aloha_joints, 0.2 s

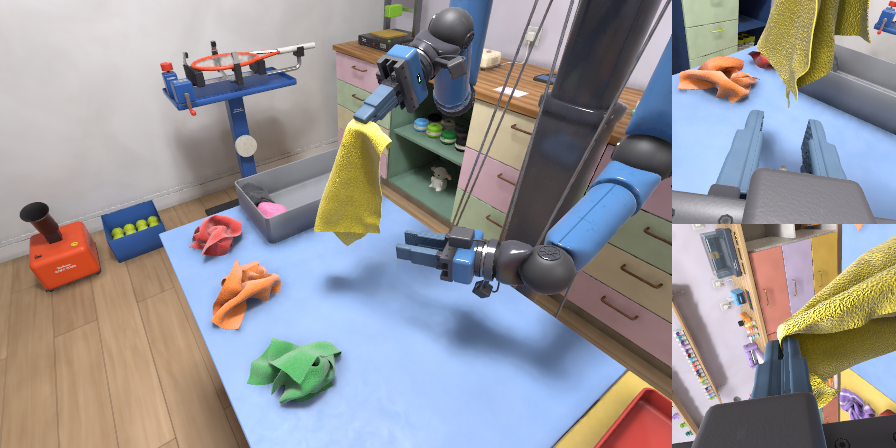R joints -33 -6 140 -26 -76 111, 490 -60 371, 89 8 -45, -45 -3 -89, 2. L joints 5 -9 91 83 -67 -95, 470 47 159, 45 -88 -16, -89 -45 -1, 33. Torso joints 777. Base. Camera 850 402 607, -42 -66 -62, -83 56 -3
[0.093, -0.153, 1.585, 1.448, -1.176, -1.663, 0.35, -0.580, -0.101, 2.445, -0.451, -1.324, 1.937, 0.02, 0.777, 0.000, 0.000, 0.000]

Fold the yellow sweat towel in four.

[0.028, -0.238, 1.644, 1.530, -0.994, -1.697, 0.35, -0.580, -0.101, 2.445, -0.452, -1.322, 1.939, 0.00, 0.777, 0.000, 0.000, 0.000]
